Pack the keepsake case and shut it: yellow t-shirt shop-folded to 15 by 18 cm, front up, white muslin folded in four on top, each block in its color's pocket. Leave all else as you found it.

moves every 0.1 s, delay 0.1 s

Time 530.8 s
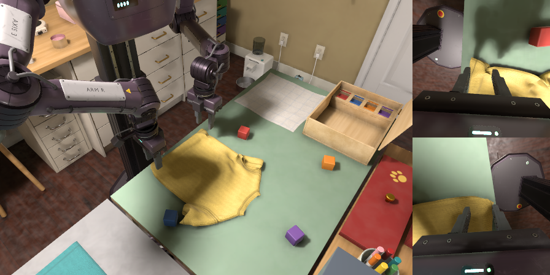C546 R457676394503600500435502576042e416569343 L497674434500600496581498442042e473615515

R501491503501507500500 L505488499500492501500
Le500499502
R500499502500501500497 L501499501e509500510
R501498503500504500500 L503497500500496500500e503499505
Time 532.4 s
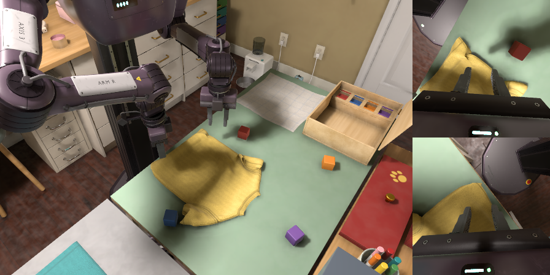C546 R463672402502600501476500597039e422574346 L509667425499600494600500491039e467617506

R517501523500517500500 L517500485499481499497
R518501524500517501500 L517500484499481499500
R519501524500517501500 L517500484499481500500e520506488
R520501524500517500500 L518501484499481500500e520505488
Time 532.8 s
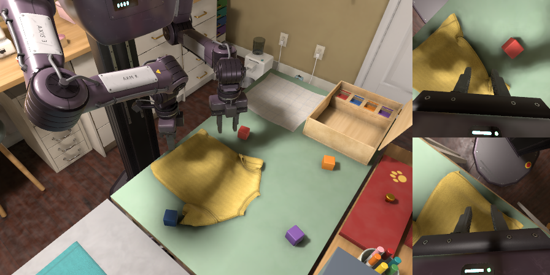C546 R472672412502600500502499600036e432580353 L516667418501600493598500520039e474620500

R520501524500516500500e526505521 L518501485499482499500e519505486
R519501524500515500500e530498521 L516500485500482499500
R518501523500514500497e525500521 L515500486500483499500
R517501522500514500500e519505522 L515500487499485499500
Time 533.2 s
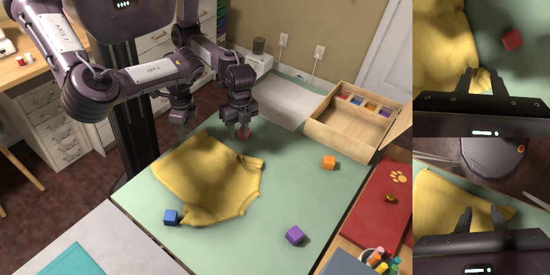C546 R481673422501600500527500596036e444582362 L524668411503600494588500547036e481622495

R515501521500513500500 L514500488499486499497
R514501519500511500500 L512500488499487500500
R513500516500509500500 L510500489500489500500
R510500513500508500500 L508500492500491500500
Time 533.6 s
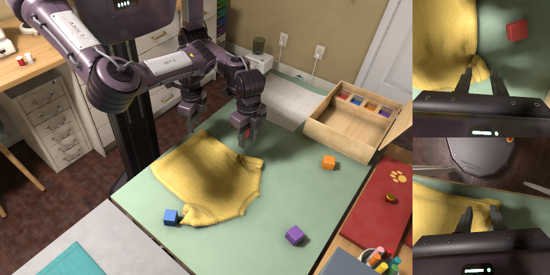C546 R488674431500600500545500589033e451585371 L531668406505600494576500565036e487623489

R507500510500506500500 L506500494500494499500
R504500507500504500500 L503499496499496499500
R502500504 L501499498
L499499499500499500500
